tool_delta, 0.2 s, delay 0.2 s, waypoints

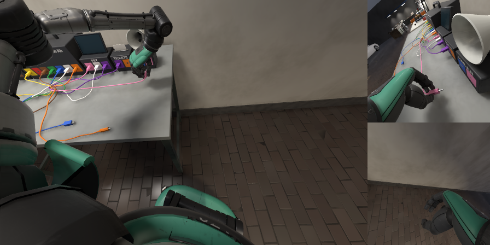R 470 25 69, -1 100 1, 59 0 81, 24, tips 15 27 124, 24 66 125, 6 66 125, -10 40 66, -21 39 59. L -201 333 485, -7 99 11, 98 4 19, 6, tips 12 -35 124, 25 -55 126, 5 -57 126, -10 -43 56, -22 -42 51. Base. Head 21 46. Camera 385, -6 84 54, 100 8 0

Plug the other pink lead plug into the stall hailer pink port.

R500501500500500500501t500500500i500500500m500500500r500500500l500500500 L565510506500500491494t505480493i497509496m501511495r500501500l501501501 E500500
